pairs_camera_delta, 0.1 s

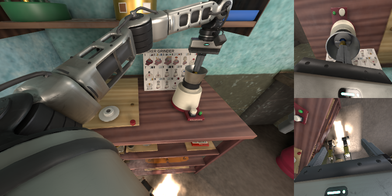R 332 85 171, 0 75 66, 75 44 -50, 110. L 233 -139 462, 0 75 66, -97 -15 18, 0. Head 42 42. Camera 435, 0 -75 -66

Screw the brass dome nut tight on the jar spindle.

R: position x=+0 y=+0 z=+0 rotation rx=+0.0 ry=+0.1 rz=+0.1 | L: position x=+0 y=+0 z=+0 grip=+33 | head pan=-0.1 tilt=+0.0
